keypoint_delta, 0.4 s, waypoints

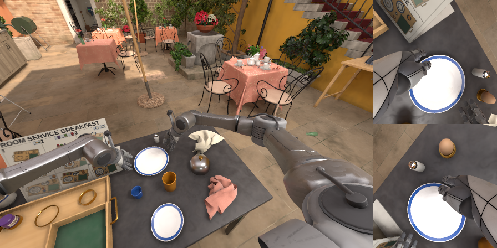R -159 598 501, -85 44 -30, 26 83 49, 38, tips 30 104 101, 29 152 109, 5 165 110, -19 157 105. L -231 595 443, 73 44 52, 55 -83 -8, 39, tips 31 -105 101, 29 -155 104, 5 -166 110, -19 -156 105. Base. Head -20 41. Camera 1541, 0 66 75, 100 0 0

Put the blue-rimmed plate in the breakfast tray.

R499518498498496498500504503t500500500i500503496r500499500 L501517500498504502503497501t500500500i500500500m500500500r500500500 E501500
